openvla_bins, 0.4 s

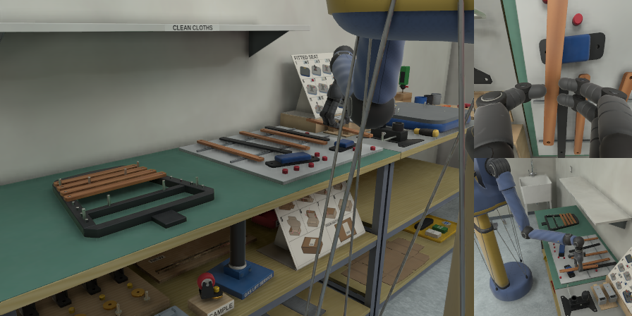R 385 -122 1697, -2 95 31, -79 17 -59, 18, tips 0 -23 159, 15 18 160, -15 18 160. Base. Camera 1199, 0 -96 -28

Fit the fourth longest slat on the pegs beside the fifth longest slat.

70 141 83 128 160 137 6 128 128 128 128 128 128 128 128 128 128 128 128
